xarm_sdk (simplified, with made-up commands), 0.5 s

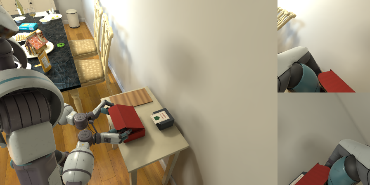R 418 -208 108, 95 0 -30, 7 -97 24, 0, tips 25 48 152, 24 73 156, 9 55 79. L 481 -26 105, 74 -60 -30, -66 -71 -24, 0, tips 25 -42 153, 25 -67 156, 9 -56 79. Camera 33 -686 1015, 51 52 -69, 73 -68 3
right.set_servo_cartesian([417.6, -208.3, 107.6, 142.1, -67.4, 40.0])
right.set_gripper_position(0)
right.move_thumb(25.1, 48.1, 151.9)
right.move_index(23.8, 72.6, 156.2)
right.move_middle(8.6, 55.4, 78.5)
left.set_servo_cartesian([480.6, -25.7, 105.0, -141.7, -67.5, -79.2])
left.set_gripper_position(0)
left.move_thumb(25.3, -42.4, 153.3)
left.move_index(24.6, -66.9, 155.5)
left.move_middle(8.7, -55.6, 78.6)

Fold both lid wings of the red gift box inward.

right.set_servo_cartesian([423.8, -209.8, 122.3, 152.7, -64.5, 31.2])
right.move_thumb(23.2, 57.3, 148.6)
right.move_index(26.7, 52.9, 149.7)
right.move_middle(8.6, 55.4, 78.4)
left.set_servo_cartesian([484.5, -29.4, 120.6, -152.3, -64.5, -70.9])
left.move_thumb(22.6, -57.6, 148.2)
left.move_index(27.4, -50.9, 149.3)
